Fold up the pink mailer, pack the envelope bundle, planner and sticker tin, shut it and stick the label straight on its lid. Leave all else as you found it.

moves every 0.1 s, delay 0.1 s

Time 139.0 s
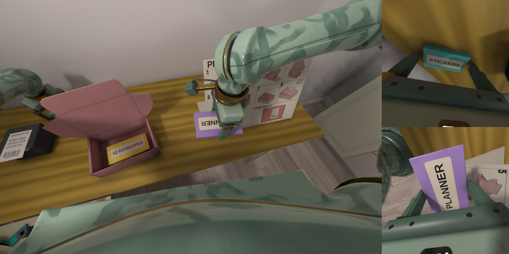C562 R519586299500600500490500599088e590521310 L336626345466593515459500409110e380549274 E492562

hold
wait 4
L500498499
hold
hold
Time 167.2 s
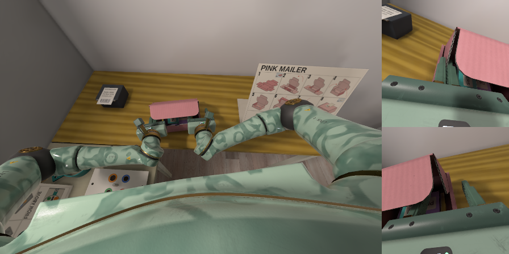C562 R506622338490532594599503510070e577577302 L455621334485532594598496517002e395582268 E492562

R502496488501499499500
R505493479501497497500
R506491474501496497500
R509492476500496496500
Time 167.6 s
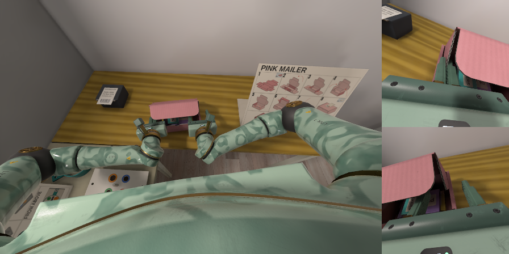C562 R507620333488531594599500512070e580579300 L455621334485532594598496517002e395582268 E492562

R520495486497492494500
R530497496493488492500
R531498502491486491500 L501499500
R526497503491485491500e537455505 Le501499503
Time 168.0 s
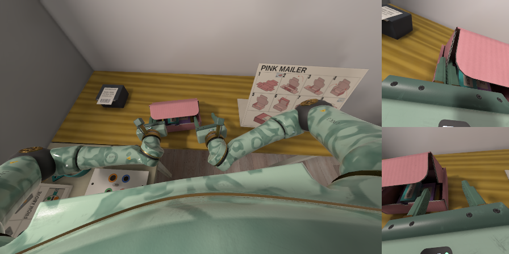C562 R516618327479539590596493526070e593567301 L455621334485532594598496517002e395582268 E492562

R520496503491485490500e536460498
R517494503491485490500e535464491
R514492503490486491500e532467487
R512490504490486491500e529469486
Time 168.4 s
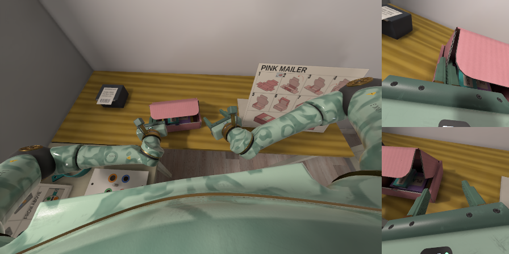C562 R524616329467553578587485547070e607552298 L455621334485532593598496517002e395582269 E492562

R510489504491485491500e524470487
R507488503491485491500e518471490
R503486503491485491500e511472494
R499485503491485491500e504473499
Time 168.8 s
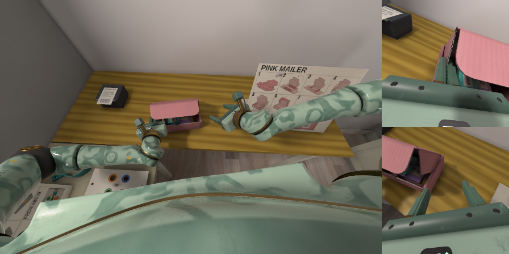C562 R528611330460567562573482566070e615540294 L455621334485532594598496517002e395582269 E492562

R495482504491485491500e498472504
R490480503491485491500e492472509
R485478503491485490500e485469515
R483480504491485490500e479469518
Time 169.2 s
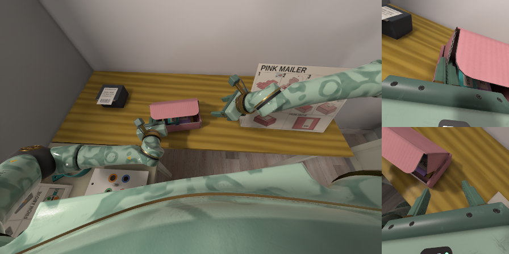C562 R525604332458580543554484582070e612528297 L455621334485532594598496517002e396582269 E492562

R481484504491485490500e476472519
R480490503490485491500e470476520
R478494504490485491500e466478521
R477496505491485491500e462484521
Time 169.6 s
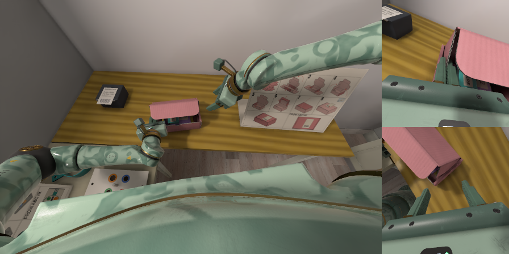C562 R517598333462590523533490594070e600517306 L455621334485532594598496517002e395582269 E492562

R474498504491485491500
R472499503491485491500
R469499501491486491500
R466501499491486491500
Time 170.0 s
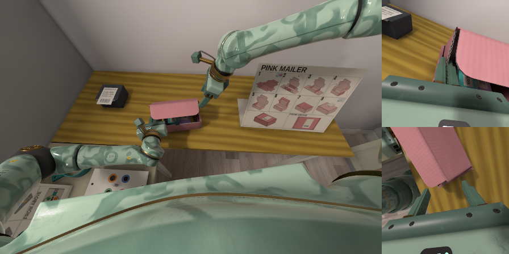C562 R506598336471596504511500599070e582515314 L455621334485532594598496517002e395582269 E492562

R462507496491485491500
R460515494492486491500
R465524494494489493500
R474527495495492495500
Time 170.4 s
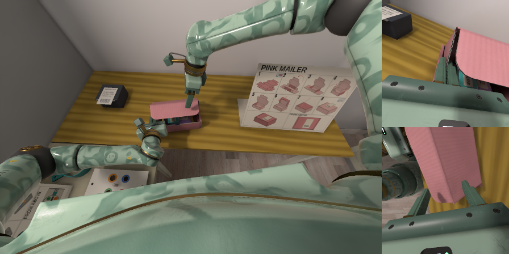C562 R491602334485598487491512599070e560522319 L455621333485532593598496517002e396582269 E492562

R487518497
hold
R501500500
R501500500
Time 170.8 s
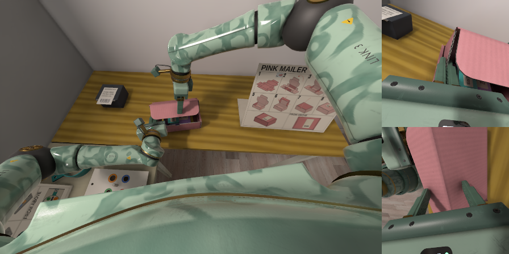C562 R485608333489598483487516598070e554526320 L455621334485532593598496517002e396582269 E492562

hold
hold
R501500500
R501500501
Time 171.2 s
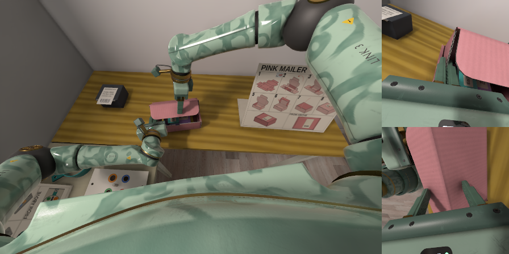C562 R486608333488598483487516598070e555526320 L455621334485532593598496517002e396582269 E492562

hold
hold
L500499499501500500523
R501502499501499500500
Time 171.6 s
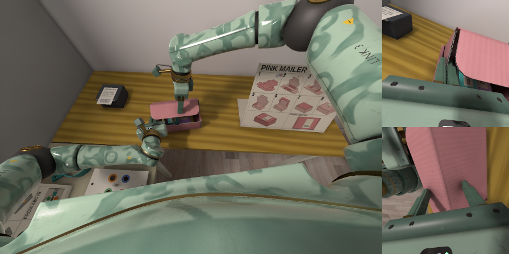C562 R486608334488598483487516598070e555526320 L455621334485532593598496517002e396582269 E492562

R501504499502499500500 L500499498
R501505499503499500500 L501496490500501501500
R501505499 L502493481500503503500
R501504499501500500500 L502491476500503503500
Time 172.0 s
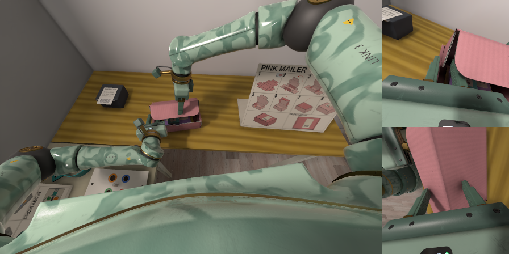C562 R486609334488598486486513598070e555526320 L455620331486532594599497516025e394582267 E492562

R501504499501500500500 L499492476500502503500e494501491
R501506498506500501500e501493499 L490494483500495502500e497505489
R501508497510500501500 L480496490500488501500e501510485
R501506497508500501500 L475497493500483500500e503514482
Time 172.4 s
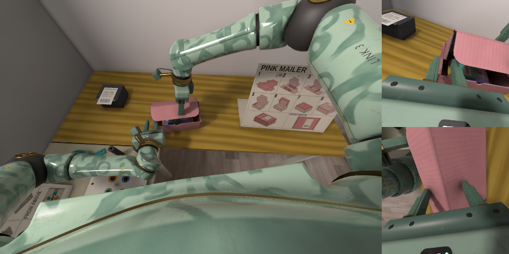C562 R486611333487599492486507599070e555524320 L453617323482531593598501519025e393585262 E492562

L476497493500484500500
L485498496500489501500
L494499498
hold
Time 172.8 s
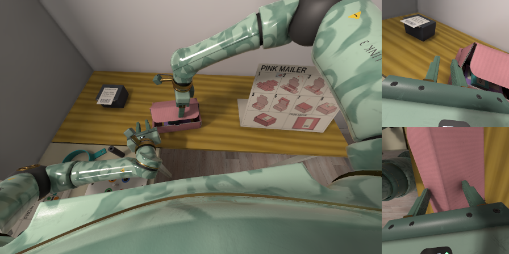C562 R486612333487599497486502599070e556523320 L445616321465532588593501536025e394589257 E492562

hold
R500501503504500501490 L495483499495500499500
R499503506509500501490 L489468499489501498500e484487500
R498504508511500501473 L483468499487503501500e478481501
